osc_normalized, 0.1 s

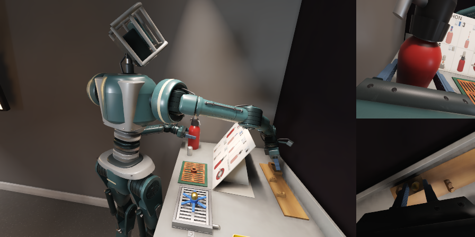R 470 -652 57, 5 -38 -92, -99 -13 0, 36. L 486 -129 99, 36 -92 -18, -93 -36 0, 83. Base. Camera -500 -574 573, 81 49 -31, 52 -85 4

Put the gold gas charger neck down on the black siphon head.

[0.000, 0.000, 0.000, 0.000, 0.000, 0.000, 0.78, 0.000, 0.000, 0.000, 0.000, 0.000, 0.000, -0.32, 0.000, 0.000, 0.000]
